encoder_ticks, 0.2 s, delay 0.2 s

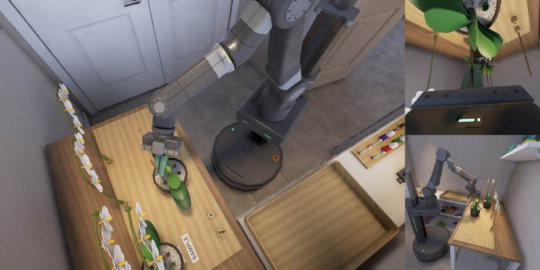R joints 23 35 80 53 46 -83, 641 -152 255, 64 35 -68, -47 88 1, 4. Torso joints 489. Base. Camera 708 57 874, -37 -26 -89, -62 79 2
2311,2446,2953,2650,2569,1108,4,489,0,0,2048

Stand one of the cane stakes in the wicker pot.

2316,2455,2966,2677,2548,1071,0,489,0,0,2048
